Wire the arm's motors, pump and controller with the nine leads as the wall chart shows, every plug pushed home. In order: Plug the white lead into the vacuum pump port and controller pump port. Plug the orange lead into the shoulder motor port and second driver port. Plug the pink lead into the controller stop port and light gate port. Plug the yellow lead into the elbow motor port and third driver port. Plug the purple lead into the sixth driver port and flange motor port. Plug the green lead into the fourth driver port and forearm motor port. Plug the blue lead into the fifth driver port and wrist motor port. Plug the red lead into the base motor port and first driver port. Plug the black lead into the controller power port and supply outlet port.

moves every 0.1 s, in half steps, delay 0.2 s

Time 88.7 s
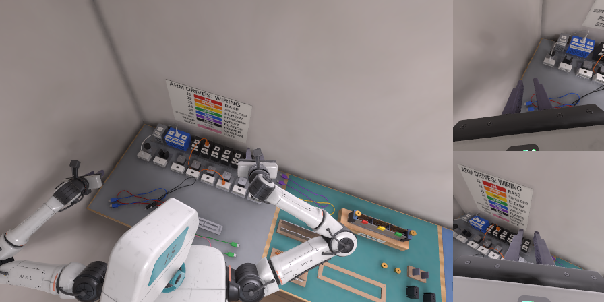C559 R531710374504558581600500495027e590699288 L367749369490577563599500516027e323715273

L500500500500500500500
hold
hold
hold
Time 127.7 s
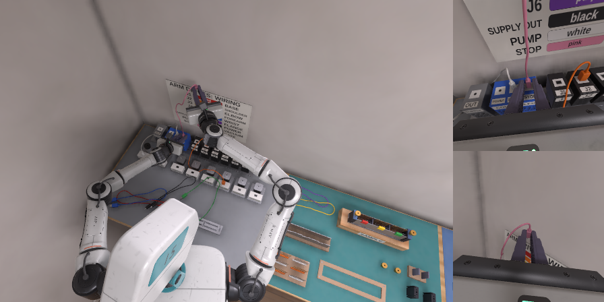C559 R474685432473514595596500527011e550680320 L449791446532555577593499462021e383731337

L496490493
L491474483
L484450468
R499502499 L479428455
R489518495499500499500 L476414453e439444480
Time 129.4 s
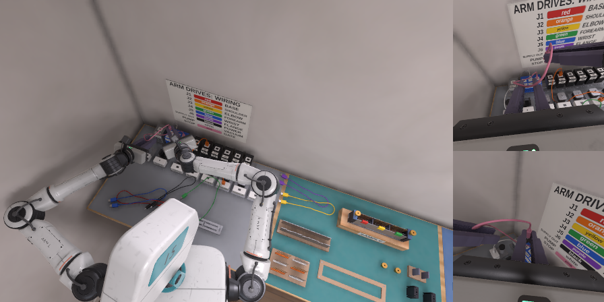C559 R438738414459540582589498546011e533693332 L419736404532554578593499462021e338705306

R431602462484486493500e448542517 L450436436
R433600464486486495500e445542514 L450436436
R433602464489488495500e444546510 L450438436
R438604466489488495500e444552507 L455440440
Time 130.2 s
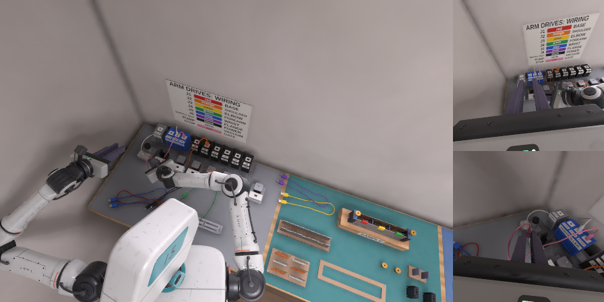C559 R411788401450558564579500561011e510716337 L399711377532555577593499462021e326707281

R522546573e482534496 L497496497
R519518567e480510495
R513504545e486508498 L500500500
R506498522e499510499
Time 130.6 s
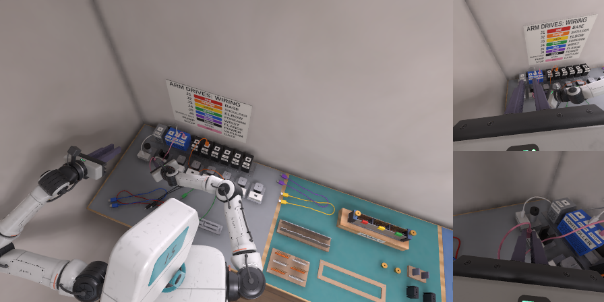C559 R414798413450559564578500562011e506724336 L398710377532555577593499462021e326707280

Re503508500
hold
hold
hold
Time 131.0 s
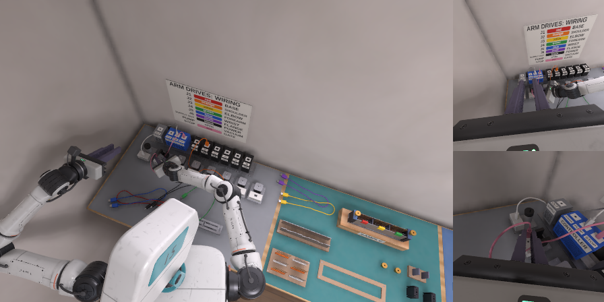C559 R415798415450558564579500562011e505726336 L398710377532555577593499462021e326707281

R504504501
R506508503
R506508503
R503510500
R500512500
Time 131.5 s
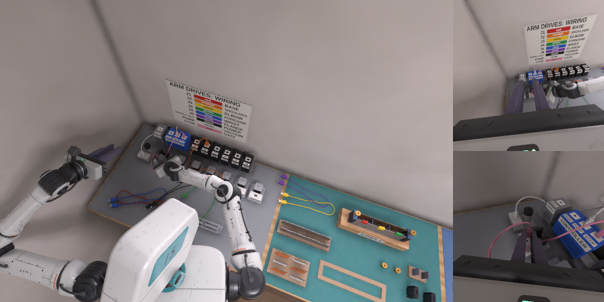C559 R416799416450558564579500562011e506727336 L398710377532555577593499462021e326707281

R500512500
R500510500
R500510500
R500510500
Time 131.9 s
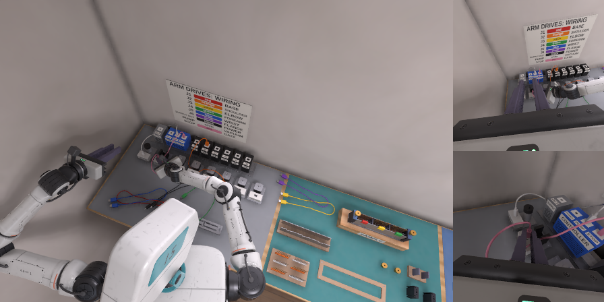C559 R416801416450558564579500562011e506729335 L398710377532555577593499462021e326707281

R500514500
R500516500
R500518500
R501516499
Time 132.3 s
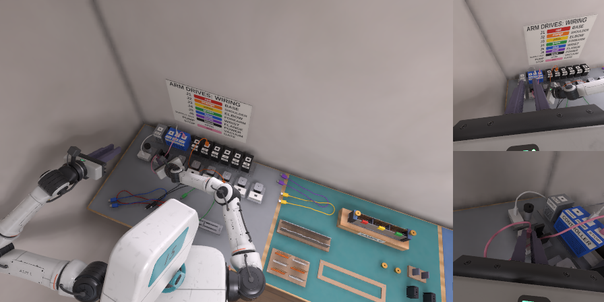C559 R416803416450558564579500562011e505731335 L398710377532555577593499462021e326707281

R503520500
R501524501
R501528501
R500532500
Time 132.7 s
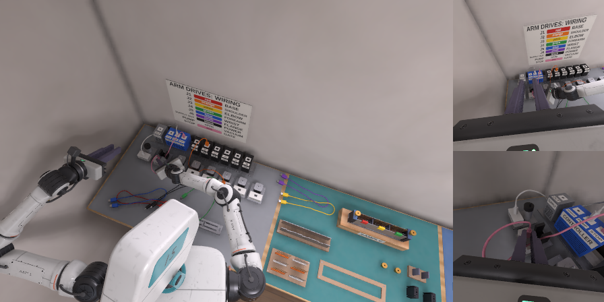C559 R416804416449557565578500562011e506732335 L398709376532555577593499462021e326707281

R501528499
R503534500
R503538500
R503544500
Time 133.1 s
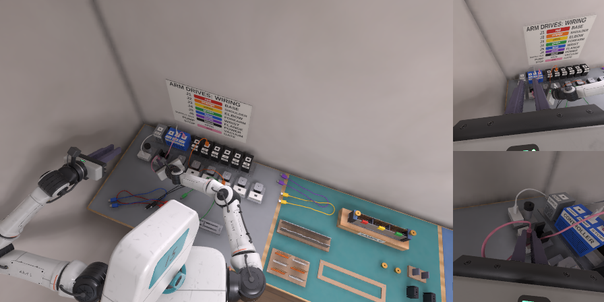C559 R416805416449556565578500562011e506734334 L398709376532555577593500462021e326707281

R500506503496500499500
hold
hold
R500504500500502497500
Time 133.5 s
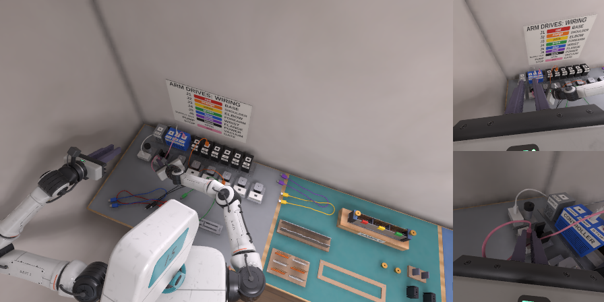C559 R415805416448557564578501562011e506734335 L398710377532555577593499462021e326707281

hold
R500504500499500499500
hold
R500500500500500500500
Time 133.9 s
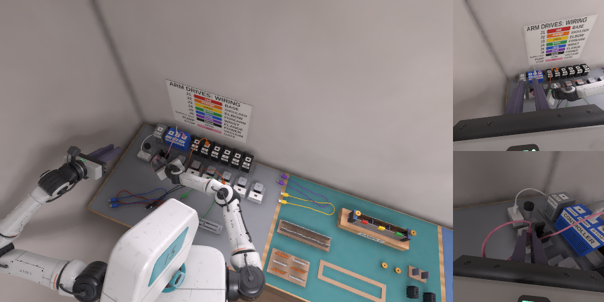C559 R415805416449557565579500562011e506734335 L398710377532555577593499462021e326707281

hold
hold
hold
R500500500500500500510
hold
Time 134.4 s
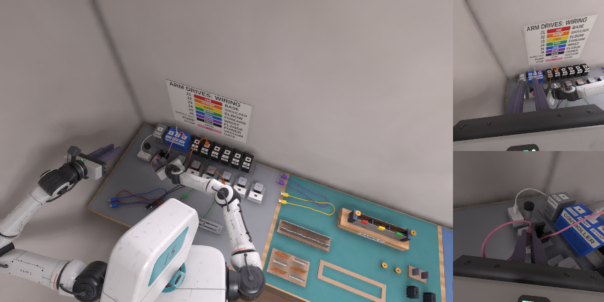C559 R415805416449557565579500562011e506734335 L398710377532555577593499462021e326707281

hold
hold
hold
hold
R504494496499500499500
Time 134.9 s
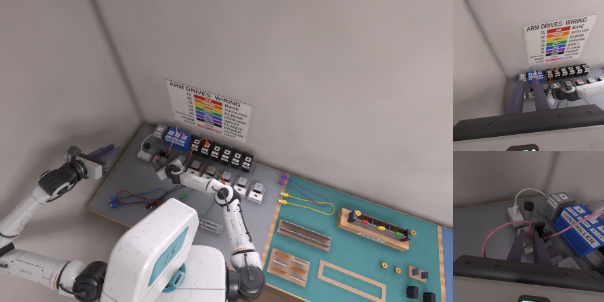C559 R415805416449557565579500562021e506734335 L398710377532555577593499462021e326707281

R512482487496500499500
R526460475494502500500
R537428464492504506500
R544406459486508512500e580422512
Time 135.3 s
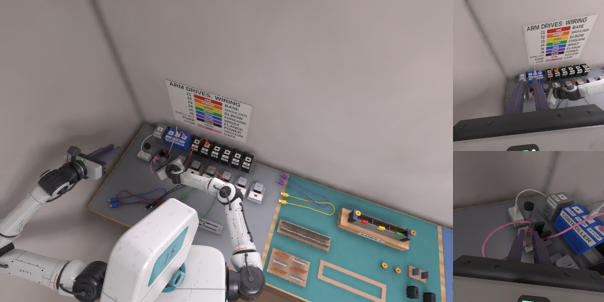C559 R419798412450559563579502561021e511729336 L398710377532555577593499462021e326707281

R556400465479514516500
R570414470474516519512
R593440469471518522500e604452483
R609466466470520523500e614470473
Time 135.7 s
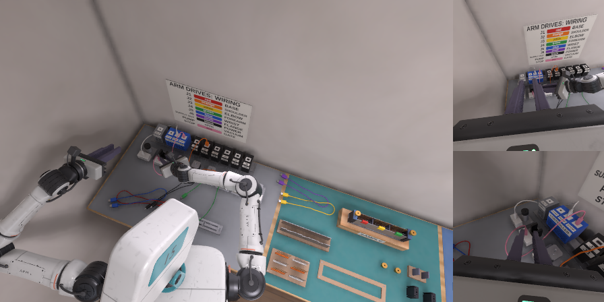C559 R433779404448562559584521551021e530714337 L398710377532555577593499462021e326707281

R615484466465522525500e615482463
R618494466464524526500e613490453
R619500464462526525500e607494445
R619504464461528524500e600498438
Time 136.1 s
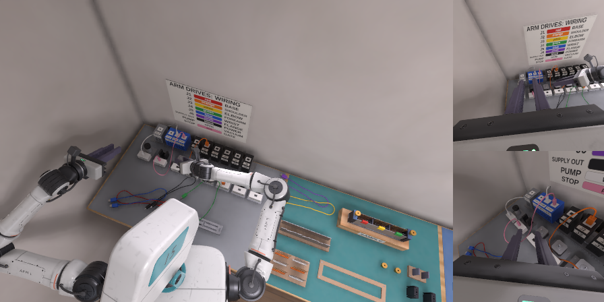C559 R458775396446565553584547527033e556709329 L398710377532555577593499462021e326707281

R616504464460530525500e593498431
R619504464460532525500e583502427
R619504464458532524500
R619502464455532524500
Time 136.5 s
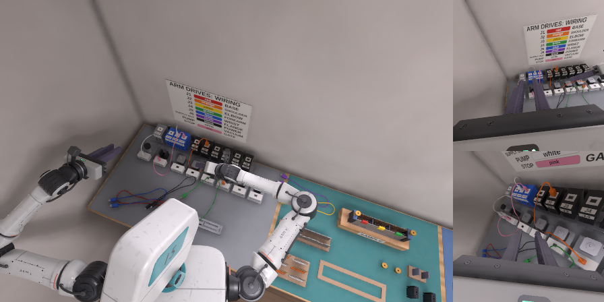C559 R481776389445569547577564496033e576710314 L398710377532555577593499462021e326707281

R619502464455534524500
R619504464455534521500
R621504463457534520500
R622502464458536518500
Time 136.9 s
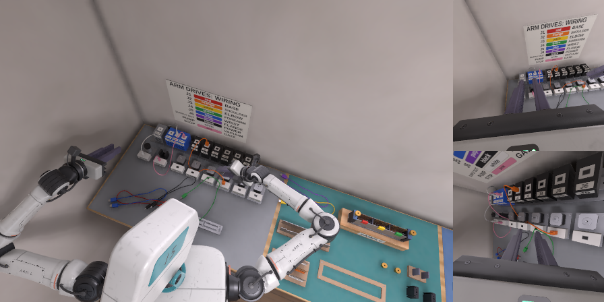C559 R510776380443573537556568452033e589714296 L398710377532555577593499462021e326707281

R622504464457536517500
R621502466457536517500e516498451
R621504466457536514500e513498457
R621504466459534511500
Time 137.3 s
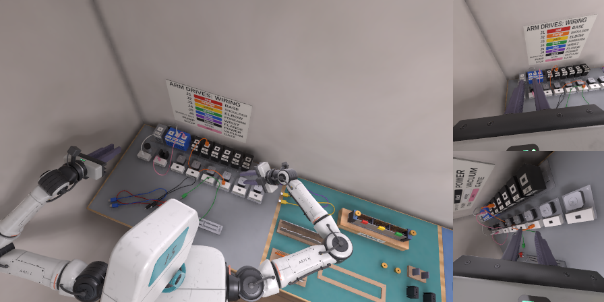C559 R536776372442576529530554421033e595716282 L398709377532555577593499462021e326707281

R621506463459534511500
R622508464461534510500
R621516466465532508500
R612534469466530507500
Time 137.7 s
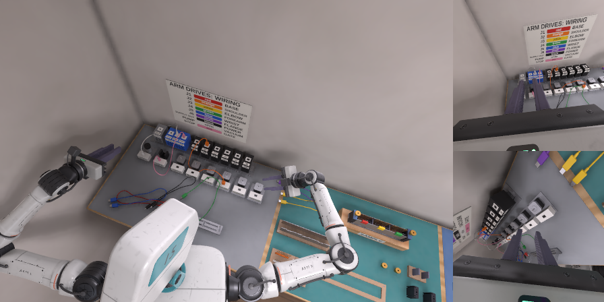C559 R562777364441578522504530405033e597717275 L398710377532555577593499462021e326707281

R597562471468528505500
R573584478470526502500
R545596487476524502500
R522590494482518502500
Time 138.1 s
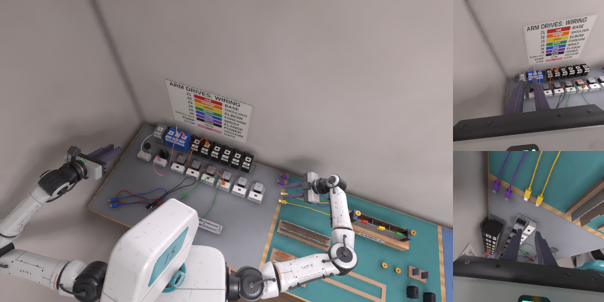C559 R580792358442580516483507402033e596719278 L398710377532555577593499462021e326707281

R508564497489510500500
R503536500e495502514
R503514500
hold
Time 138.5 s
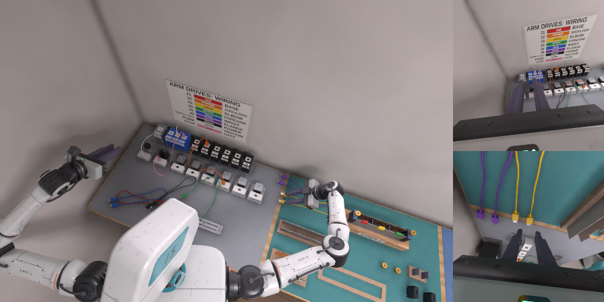C559 R582803358442580514477500403033e595722284 L398710377532555577593499462021e326707281

R500500500
hold
hold
R499510501499500499500
R497522500500500497500
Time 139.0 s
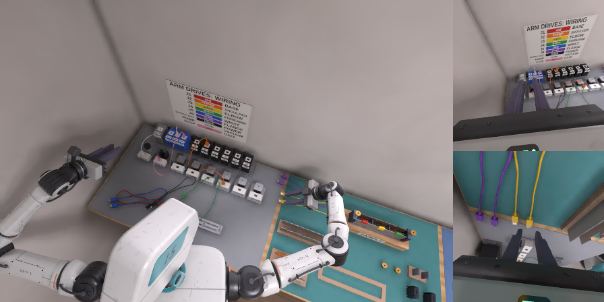C559 R582804358442580514477500403033e595722284 L398710377532555577593499462021e326707281

R497530500500500497500
R500532500500500497500
R500530503
R500528500
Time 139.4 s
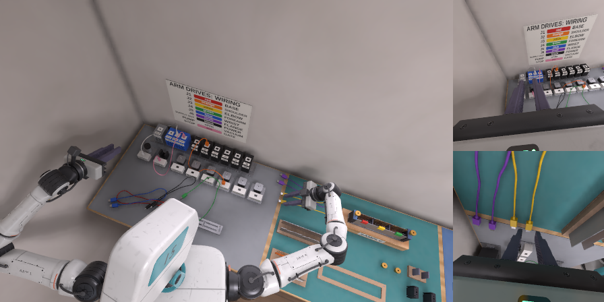C559 R582809358443581514477500403033e594723286 L398710377532555577593499462021e326707281

R500520500
R500512500
R500506500
hold
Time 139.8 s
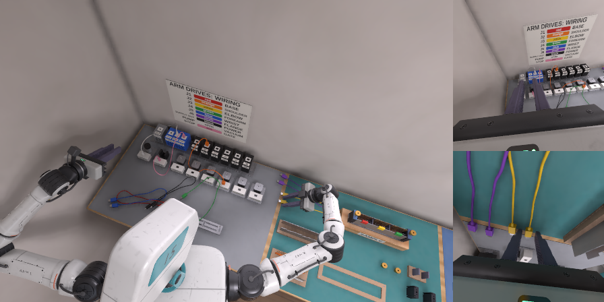C559 R582814358444581514477500403033e593725287 L398710377532555577593499462021e326707281

hold
R500500500499500499467
hold
hold
hold
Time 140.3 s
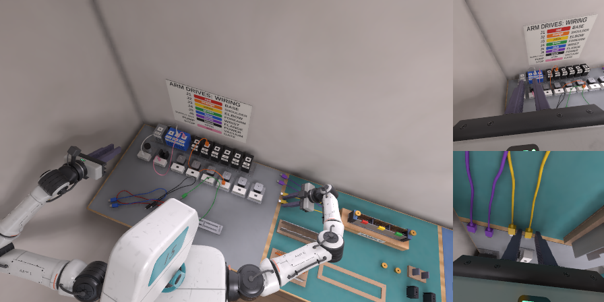C559 R582814358444582513477500403033e593725287 L398710377532555577593499462021e326707281

hold
hold
hold
hold
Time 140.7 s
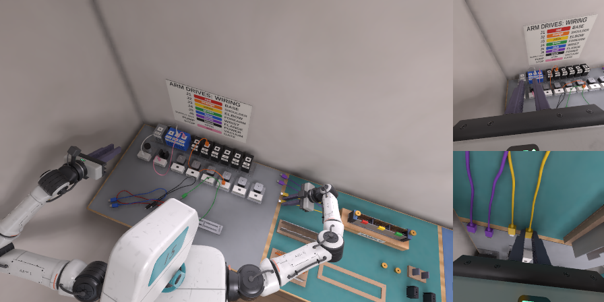C559 R582814358444582513477500403017e593725287 L398710377532555577593499462021e326707281

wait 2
R501478501 L508506500500500500517
R500450503 L518514498
R497416503503500500500 L531522494500502500500
R496390502506500500500 L541530492
R499378501508502497500 L544534492500502500500
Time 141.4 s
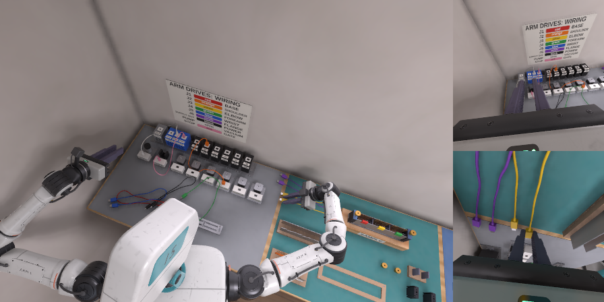C559 R582804358444582514477501403017e595721283 L402712376532555577592499462021e326706282

R499378504511504494500 L545534493
R497380506514504494500 L546534492
R497380506514504494500 L546532492500502500500
R499378504515504493500 L546532492
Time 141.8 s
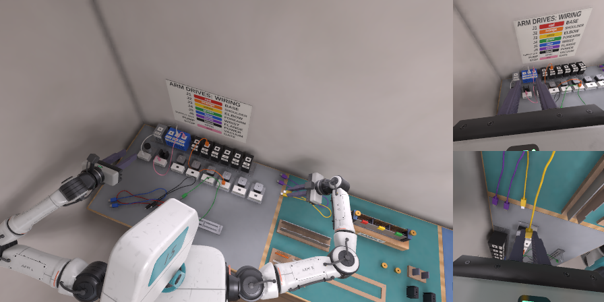C559 R581777359449583523474511404017e598717271 L412720374533555577592499461038e328705286

R497378506518504492500 L544534492499502501500
R499378507518504492500 L544536492499504501500
R499378507517504491500 L546534492e516484529
R499378507518506490500 L546532492e518484533
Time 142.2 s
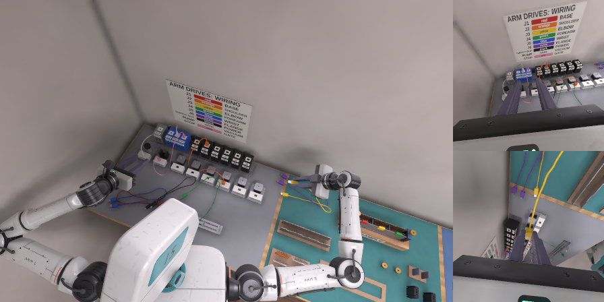C559 R581747360456582537472527408017e598716266 L423728372534556576591500459038e331703293

R499378507519506488500 L546532492500502500500
R500378506519506488500 L545534493
R499378507519506488500e493464516 L544534492500504500500
R499378507519506488500 L545534490
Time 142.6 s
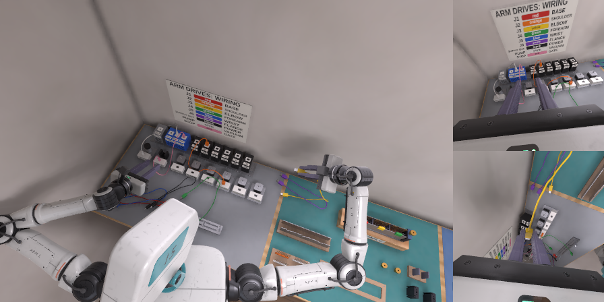C559 R581720362466579551471542414017e598713268 L433736371535556575591500458038e336701301

R497372506521508487500 L546534492
R489378509521508487500 L546534492497502500500
R478380512521508487500 L546534492497504500500e535496542
R462386514519508485500 L544534492
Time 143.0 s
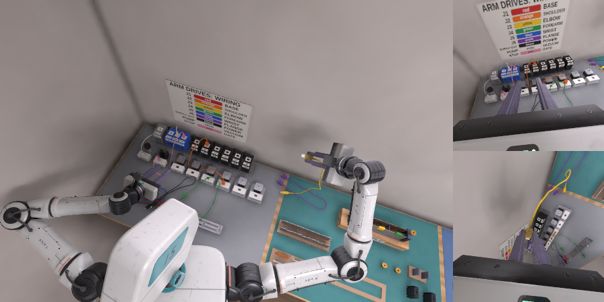C559 R580692363476573564471558423017e596703273 L443743369536556574590500456038e343701311

R445392517519508485500 L544532492500502500500
R428406520519508485500 L545534493
R414418524521508484500 L545534493500502500500
R404434525519508485500e469448521 L545534490500504500500e548510537
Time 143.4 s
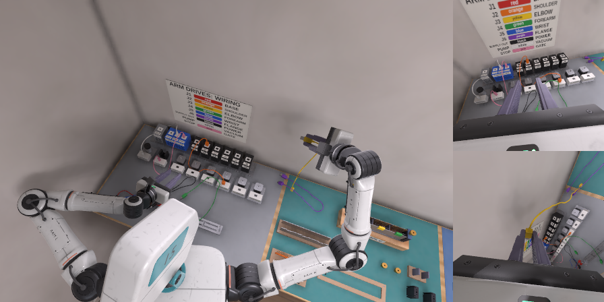C559 R569672367487567574474569433017e590691279 L452750367537557574589500455038e352702321

R396450525518506487500e467450521 L545532490
R390464526517506485500e462452525 L544532492500502500500
R388472528517508485500e456452529 L546534492500502500500
R385474529517508485500e447450533 L545534493500502500500
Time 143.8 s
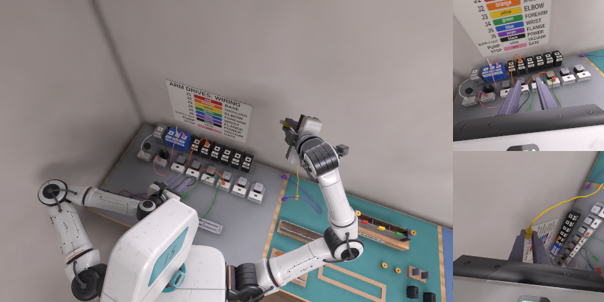C559 R546660372499557582479580444017e583679284 L462757365538557573589500453038e363704329

R385476526515506487500e439448533 L545534490
R386476524515506487500 L545532490500502500500
R386474524514506488500 L546532492500504500500
R385476526514506488500 L545534493
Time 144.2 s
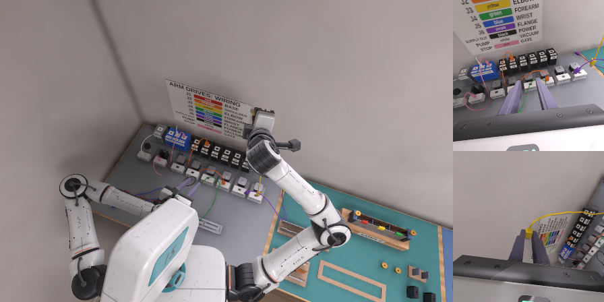C559 R521655379510546588485588455017e569668292 L472765363539557572588500453038e376709335

R388478526511506488500 L544534492
R396478523510506490500 L541530492e548518513
R407480519510504493500 L537526493
R434484514508502494500 L527518495500502500500
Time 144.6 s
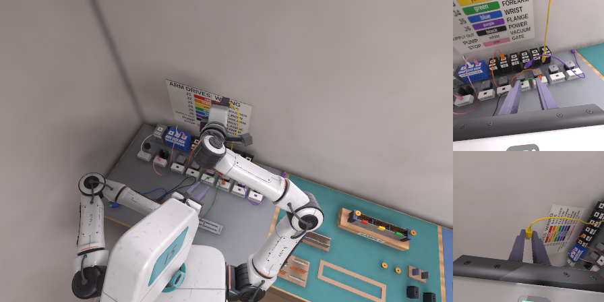C559 R497650384519539590490592463017e547658299 L482772362540557572587500452038e387715339

R461492510 L515512495
R483496503 L507506498
hold
hold
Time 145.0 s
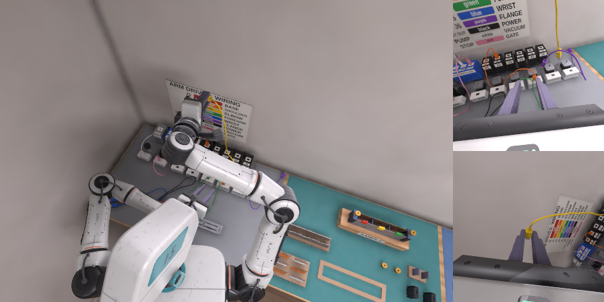C559 R486648387521535591492594466017e537656301 L486775361540557572587500451038e391717339

hold
hold
hold
hold
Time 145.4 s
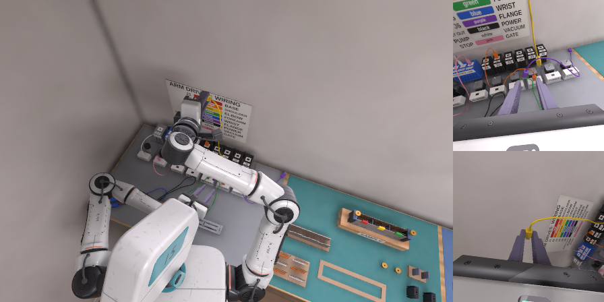C559 R486648386520535592492594466017e537656301 L486775361540557571587500451038e391717339

hold
hold
hold
hold
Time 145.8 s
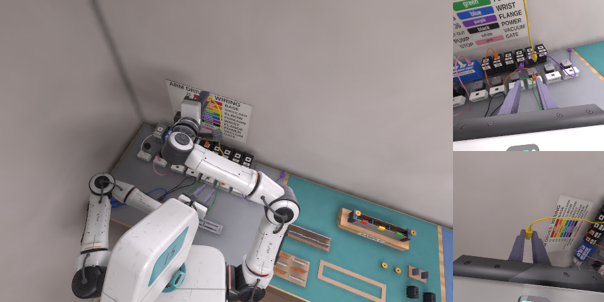C559 R486648386520535592492594466017e537656301 L486775361540557571587500451038e391717339

hold
hold
hold
hold
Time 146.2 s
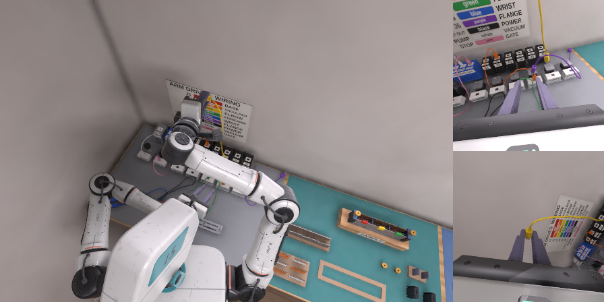C559 R486648386520535592492594466017e537656301 L486775361540557571587500451038e391717339

hold
hold
hold
hold
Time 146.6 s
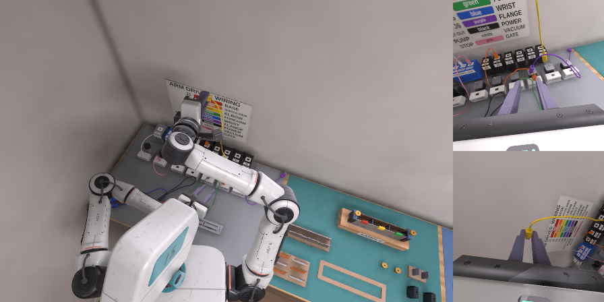C559 R486648386520535592492594466017e537656301 L486775361540557571587500451038e391717339

hold
hold
hold
hold
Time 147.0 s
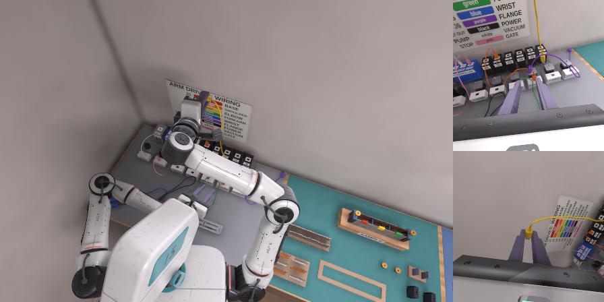C559 R486648386520535592492594466017e537656301 L486775361540557571587500451038e391717339

hold
hold
hold
hold
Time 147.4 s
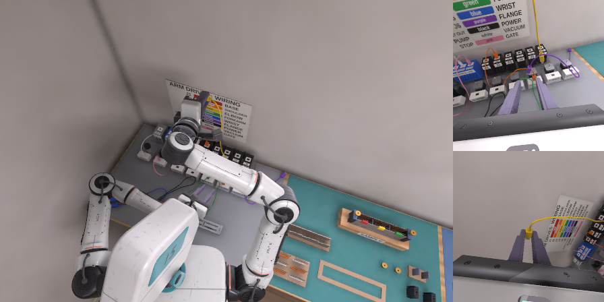C559 R486648386520535592492594466017e537656301 L486775361540557571587500451038e391717339

hold
hold
hold
hold
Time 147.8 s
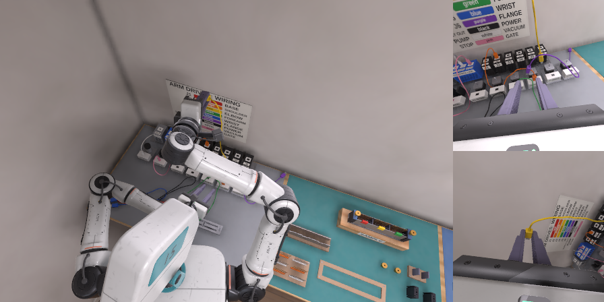C559 R486648386520535592492594466017e537656301 L486775361540557571587500451038e391717339

hold
hold
L506510511503500506494
L512522522506502511500
L515534531510506518500
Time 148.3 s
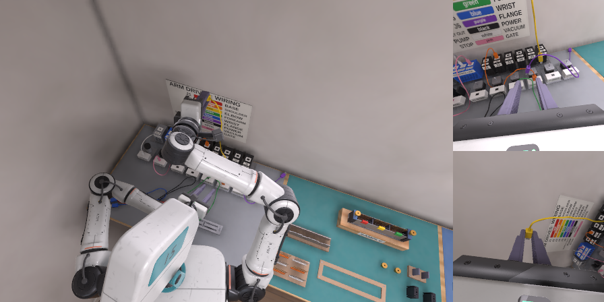C559 R486648386520535592492594466017e537656301 L486776362539557572587502451038e392717340

L518540536516508524500
R500500500501500499500 L521538542518508528500e554500501
Re498496493 L525532546518508528500e555494500
L530522553513506524500e552496497
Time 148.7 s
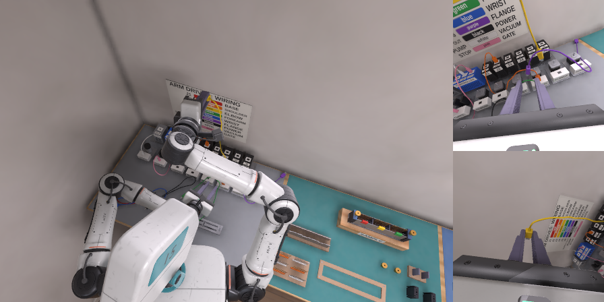C559 R486648386521534592493594466017e537656301 L490784370534555576582522448032e401718340

L533514553509506517500e545500496
L527508542505504510500
L518502528
L507498513
